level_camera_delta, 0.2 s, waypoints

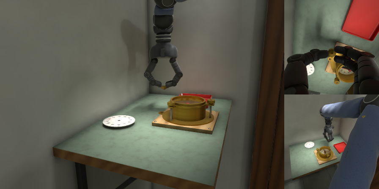R 84 175 857, 0 100 0, 99 0 -16, 14, tips 0 -20 159, 15 16 161, -15 18 160. Base. Camera 279, -1 23 97, 100 3 0

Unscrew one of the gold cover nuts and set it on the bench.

R483509510501552500486t500510494i500493496m500491495 B500500500
